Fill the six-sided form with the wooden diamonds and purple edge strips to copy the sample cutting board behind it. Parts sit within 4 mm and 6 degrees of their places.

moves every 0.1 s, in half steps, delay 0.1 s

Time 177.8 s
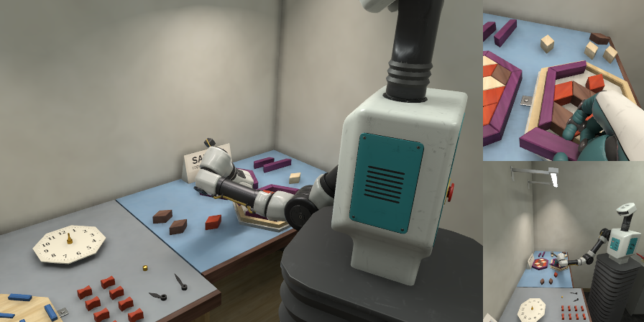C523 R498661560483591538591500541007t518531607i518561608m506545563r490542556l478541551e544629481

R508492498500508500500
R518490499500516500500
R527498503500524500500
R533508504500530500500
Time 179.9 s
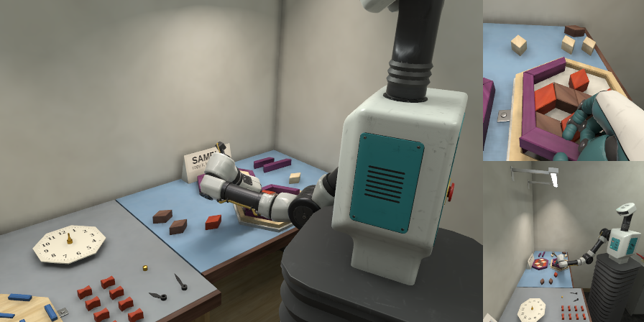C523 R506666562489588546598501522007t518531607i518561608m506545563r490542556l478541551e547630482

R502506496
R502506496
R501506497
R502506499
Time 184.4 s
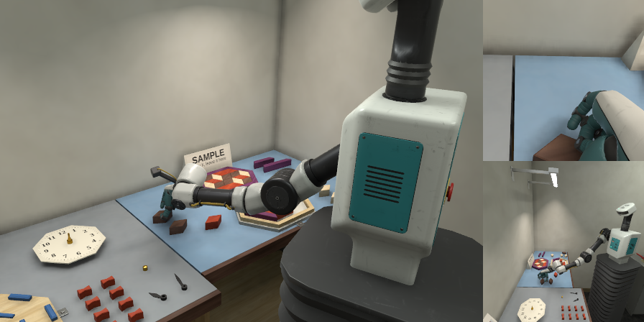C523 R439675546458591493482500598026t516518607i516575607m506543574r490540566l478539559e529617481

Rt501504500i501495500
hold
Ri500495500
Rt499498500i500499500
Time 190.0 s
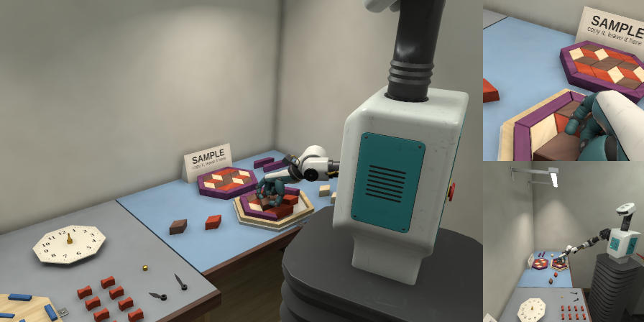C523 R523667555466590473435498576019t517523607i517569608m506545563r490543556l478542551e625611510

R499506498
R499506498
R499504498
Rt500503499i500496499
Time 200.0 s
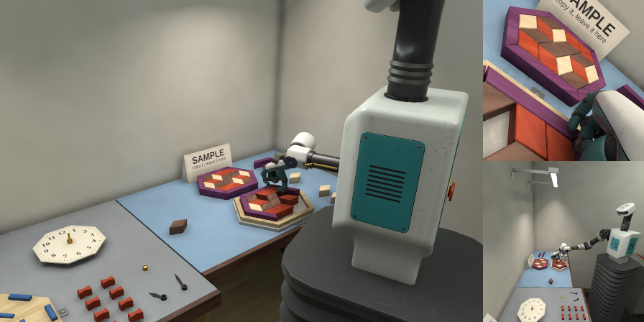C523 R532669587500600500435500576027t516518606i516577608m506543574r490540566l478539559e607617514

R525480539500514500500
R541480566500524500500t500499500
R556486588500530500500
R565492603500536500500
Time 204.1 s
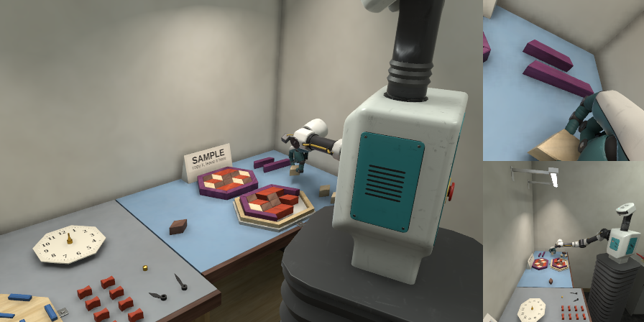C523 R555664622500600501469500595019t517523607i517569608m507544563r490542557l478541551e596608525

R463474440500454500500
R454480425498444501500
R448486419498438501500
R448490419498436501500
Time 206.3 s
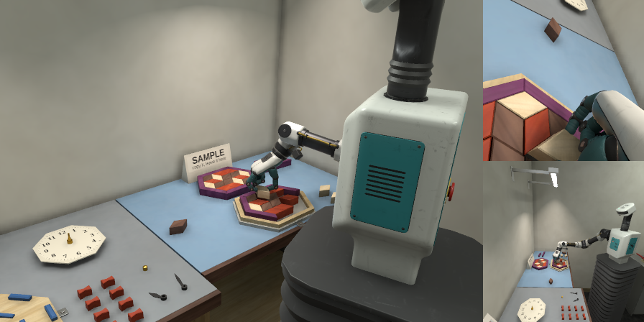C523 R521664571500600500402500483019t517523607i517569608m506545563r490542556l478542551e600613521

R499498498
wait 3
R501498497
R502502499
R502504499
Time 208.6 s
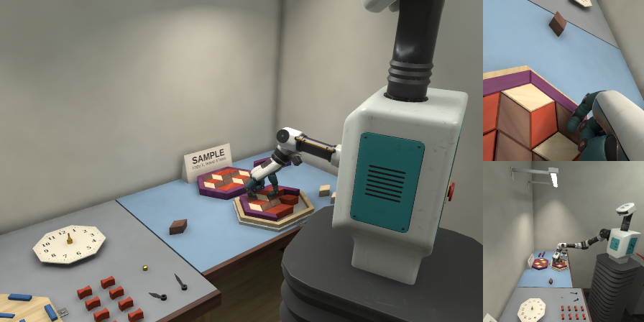C523 R521670571499600500402499482029t515516607i516577608m507544567r490541559l478540553e597615519

Rm500500506
Rm500499505r500500504l500500504
R501494497m500499504l500500502
R498490497t500499500i500501500r500500502l500500502
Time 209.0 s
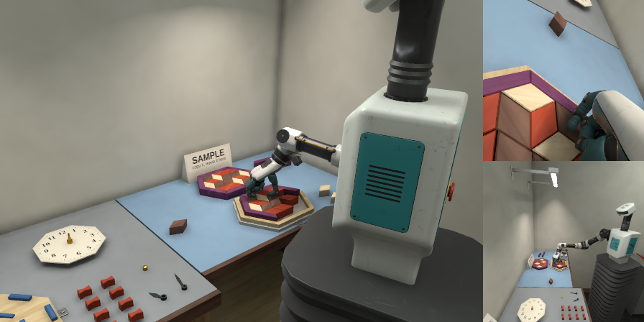C523 R521670571499600500402499482028t516517606i516577608m506544573r490541564l478539558e597615519

R484482488500502500500r500500502
R466476478500506500500
R440478461500510500500
R419482448500514500500
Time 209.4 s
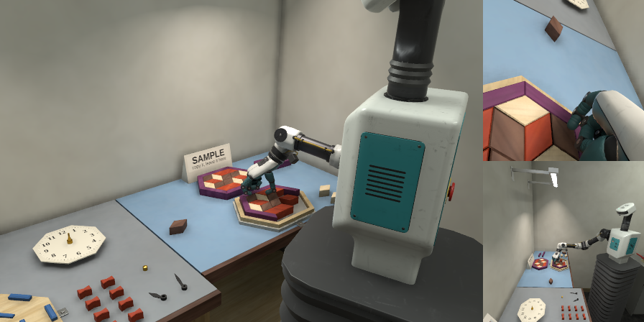C523 R512666566499600500401499487029t516516607i516577608m506544574r490541566l478540559e594617517

R406486441500516500500
R402488439500516500500
R399490438500516500500
R402492439502516499500
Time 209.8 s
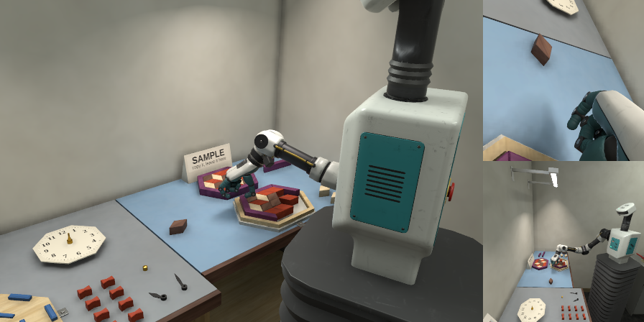C523 R495664556499600499400499497029t516516607i516578608m506544574r490541566l478540559e578627507

R404496438502516499500
R405498440500516500500
R405500440500516500500
R402502439503516501500
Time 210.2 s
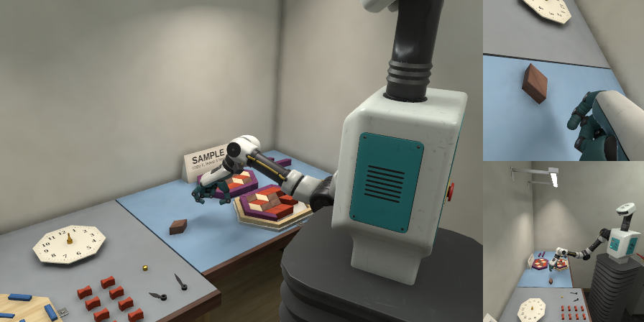C523 R475665544500600499400500508029t516516607i516578608m506544574r490541566l478540559e558630493

R408506440503516501500
R414508444500514500500
R435510457500510500500
R455512471503508501500
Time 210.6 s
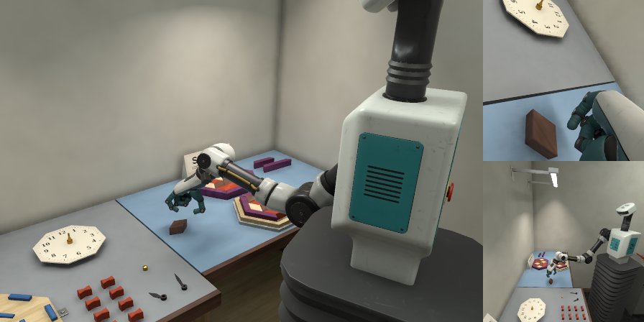C523 R457667533500600499402500518029t516516607i516578608m506544574r490541566l478540559e543627482

R479510484
R493502492
hold
hold
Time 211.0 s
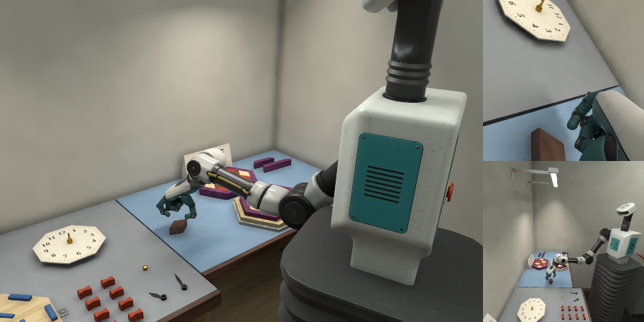C523 R454668532500600500402500520029t516516607i516578608m506544574r490541566l478540559e540627480

R501510497
R501524497
R501532497
R501528497t500505500i500495500
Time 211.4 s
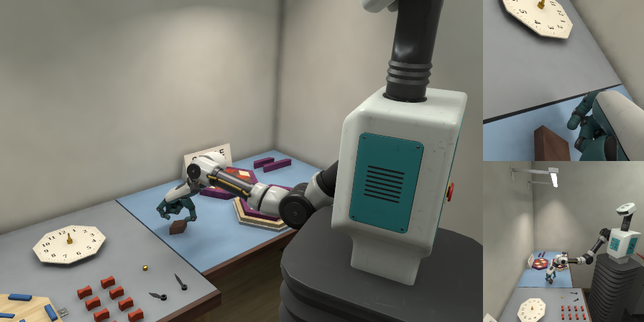C523 R454673532500600500402500520029t516516607i516578608m506544574r490541566l478540559e541627480

R501520497
R501510497i501495500
R501500497500500500500t501503500i501495500
Ri501495500
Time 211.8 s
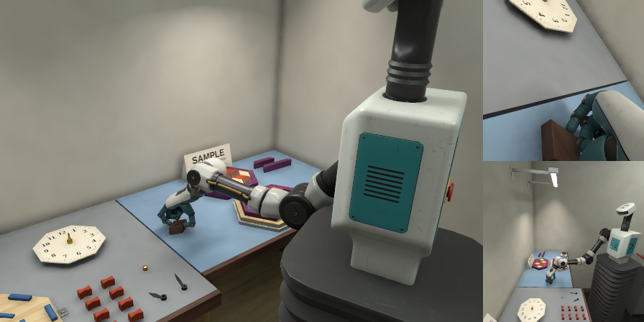C523 R454676532500600500402500520021t516522607i517571608m506544574r490541566l478540559e541627480

Ri500495500
Rt500499499i500499499
Rt499502498i500497498m500500498r500500498l501500499
R502488499t500505498i501496497m500500497r500500497l501500497
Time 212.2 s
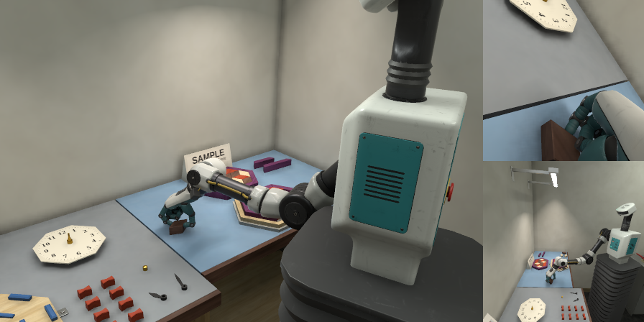C523 R454676532500600500402500520020t517521606i517569607m506544574r490541566l478540559e541627480

R501472497m500500497
R500456496t500506499i501493498m500500497r500500497
R501444495t500505499m500500497r500500497l500500498
R511444491500498500500m500500497l500500498
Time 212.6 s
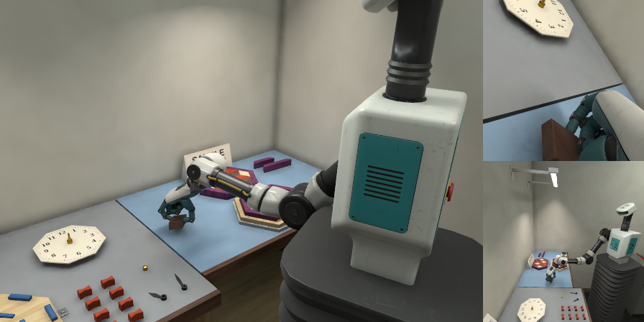C523 R454669531500600500402500520019t517523606i517569607m507544570r490540562l479540556e541627480

R525450483500494500500m500500497r500500497l500501498
R551462468500488500500
R578472450500482500500m500500497r500501497l500501498
R598480438499478498500
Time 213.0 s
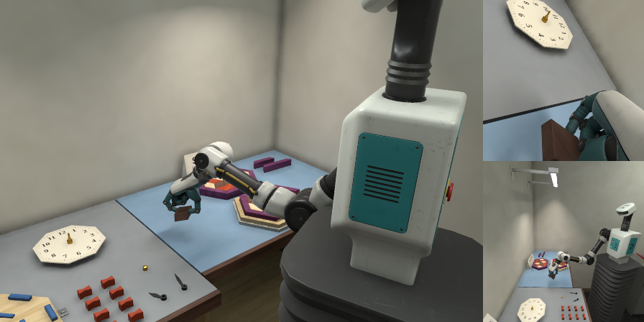C523 R463661526499600501401499512019t517523607i517569607m507544566r490541559l479541554e548632477

R609484432499476498500m500500497r500501498l500501498
R610486431499474498500
R610492431499474498500m500501498r500501498l500501498
R610494431497472499500
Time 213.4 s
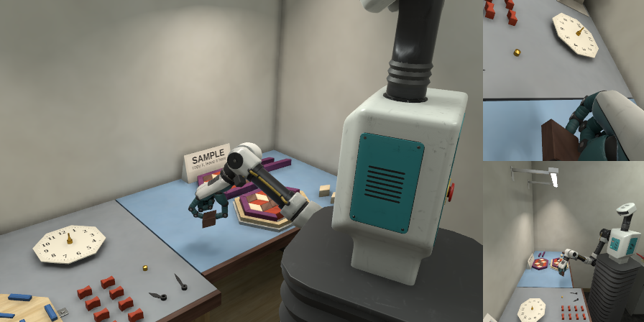C523 R485659512500600501400500495019t517523607i517569607m507544563r490542557l478542552e566640470

R610498431497474499500
R607500433499474498500
R602504434499476498500
R583508445497480499500
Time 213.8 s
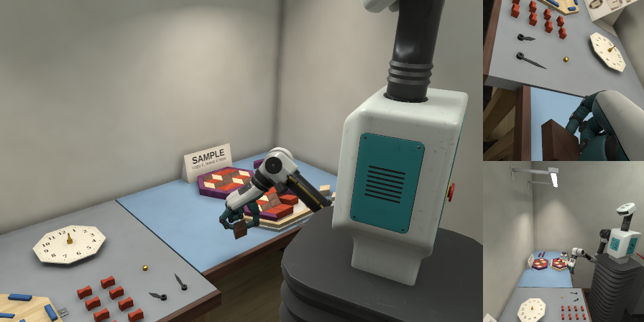C523 R507659499499600501402500478019t517523607i517569607m507545563r490542556l478542551e588643465

R562514459497484499500
R536514474499490498500
R514506488
hold
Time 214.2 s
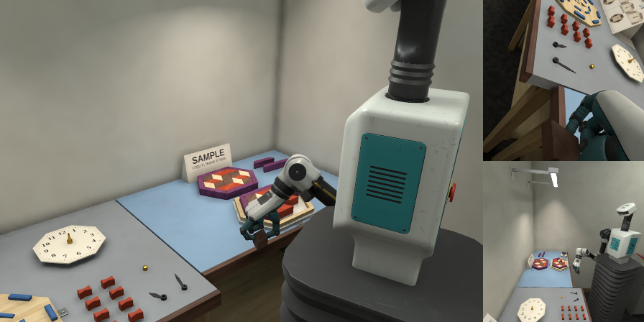C523 R516661493500600500404500471019t517523607i517569607m507545563r490542556l478542551e600642462

hold
R497500499
hold
B501495499
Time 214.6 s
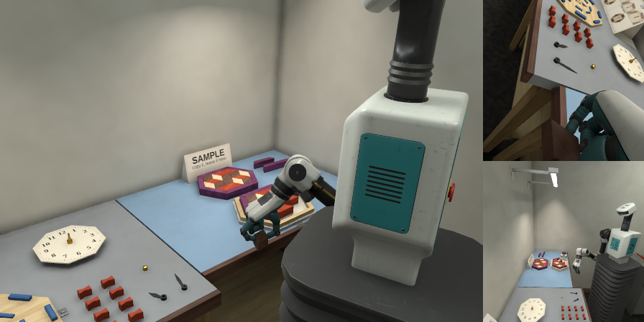C523 R516661493500600500404500471019t517523607i517569607m507545563r490542556l478542551e600642463

B503487497
B505476494
B507467491
B509458489
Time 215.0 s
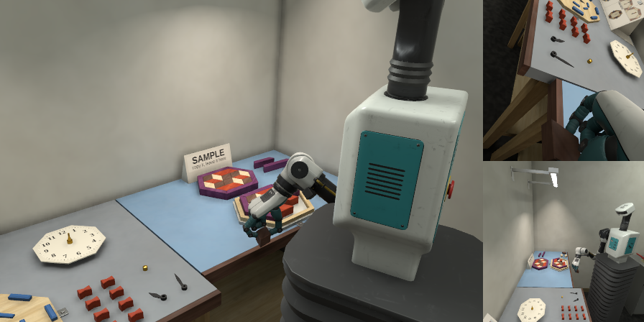C523 R520661501500600501404500472019t517523607i517569607m507545563r490542556l478542551e603641471

B511451488
R499498503 B512446486
B512442485
B512441485
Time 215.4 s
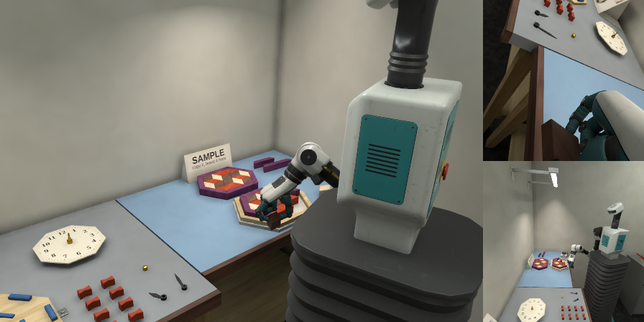C523 R530661525500600500403500476019t517523607i517569607m507545563r490542556l478542551e612641491

B512441485
B512443485
B511447487
B510453488
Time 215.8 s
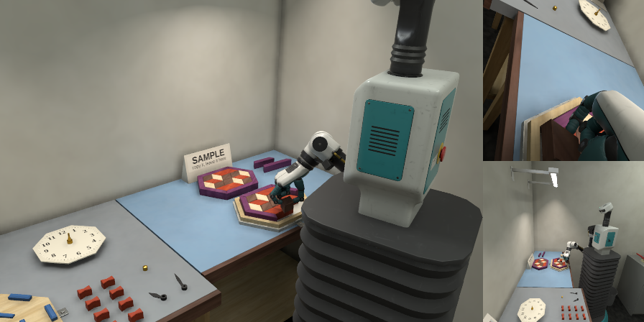C523 R543662553500600500402500480019t517523607i517569607m507545563r490542556l478542551e622642511

B509460490
B507468492
B505477494
B503488497
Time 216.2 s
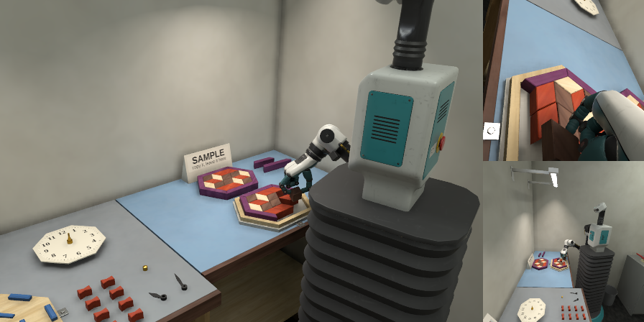C523 R549661564500600500402500482019t517523607i517569607m507545563r490542556l478542551e627642522

hold
hold
hold
hold
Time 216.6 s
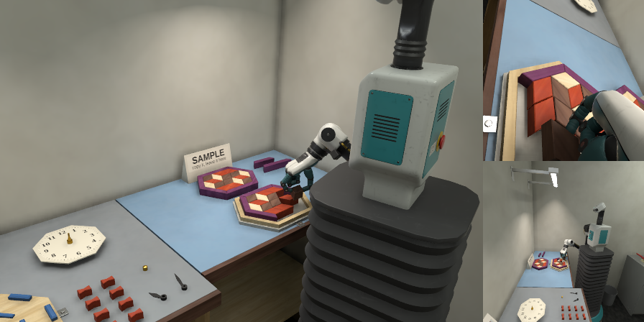C523 R549661564500600500402500482019t517523607i517569607m507545563r490542556l478542551e628642524

hold
hold
hold
hold
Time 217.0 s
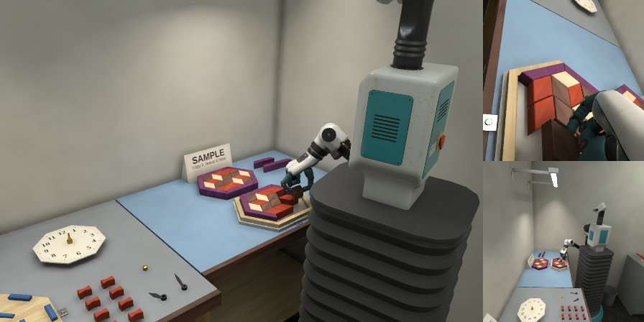C523 R550662565500600500402500482019t517523607i517569607m507545563r490542556l478542551e629641524

hold
R498508497
R500520496
R501518495
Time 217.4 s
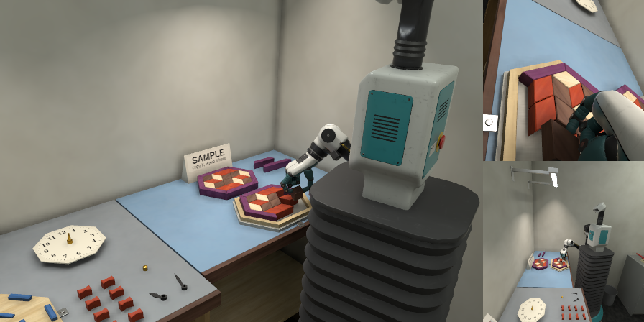C523 R549663565500600500402500482019t517523607i517569607m507545563r490542556l478542551e629641523

R498508497
hold
hold
R499498498
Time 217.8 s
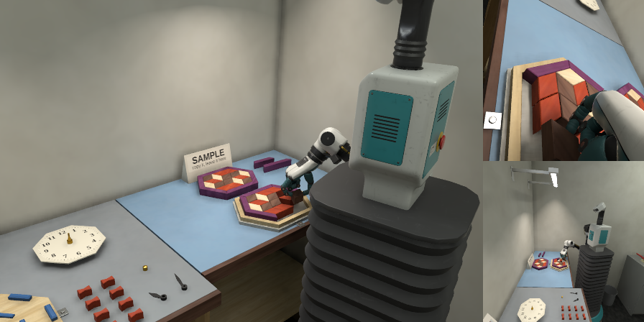C523 R549665564500600500402500482019t517523607i517569607m507545563r490542556l478542551e629641522

hold
hold
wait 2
R497500499
hold
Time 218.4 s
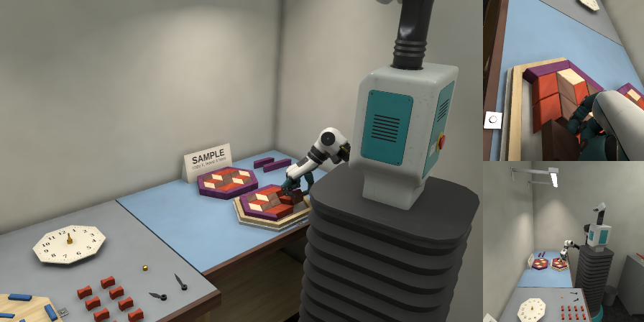C523 R550665564500600500402500482019t517523607i517569607m507545563r490542556l478542551e629641522

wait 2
R497498502
R496498505
R497500506500498500500
R498504504
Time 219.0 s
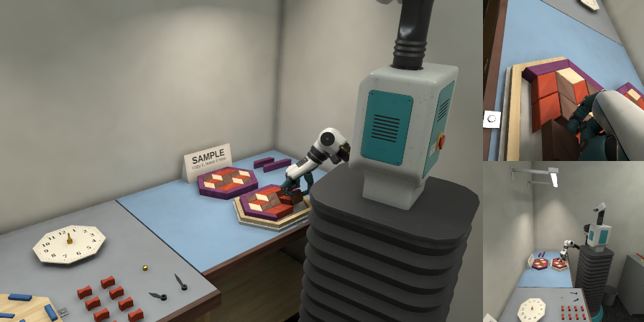C523 R549665565500600500402500482019t517523607i517569607m507545563r490542556l478542551e630641524

R498508501t499505497i501493498r499501500
R498508497
R498508497
R499508498
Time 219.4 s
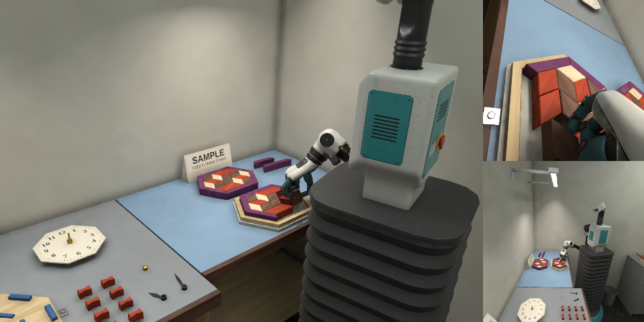C523 R549667565500600500402500482019t516523606i517570608m507545563r490543556l478542551e630641523

R497508499
R497508499
R497508499
R497510499
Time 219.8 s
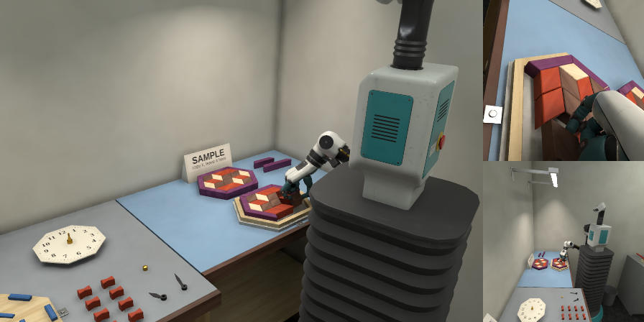C523 R549669566500600500402500481019t516523606i517570608m507545563r489543556l478542551e630641523

R497508499
R499508498
R499508498500498500500
R499508498
